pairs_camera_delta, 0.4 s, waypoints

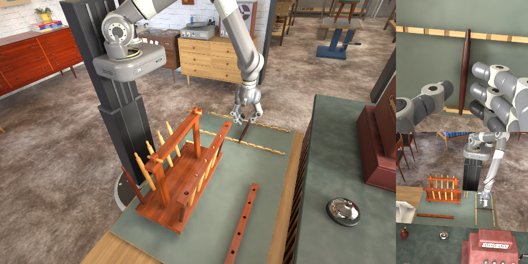R 233 -63 987, 8 79 61, -90 -20 38, 22, tips 0 -24 176, 30 22 178, 0 22 178, -30 22 178. Base. Camera 1500, -5 -77 -64

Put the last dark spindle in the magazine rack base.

position x=+7 y=+19 z=+37 rotation rx=+1.7 ry=-0.4 rz=+2.5 grip=+1 thumb thumb_x=+0 thumb_y=+0 thumb_z=+0 index index_x=+0 index_y=+1 index_z=+0 middle middle_x=+0 middle_y=+0 middle_z=+0 ring ring_x=+0 ring_y=+0 ring_z=+0 | base forward=+0 left=+0 turn_left=+0.0
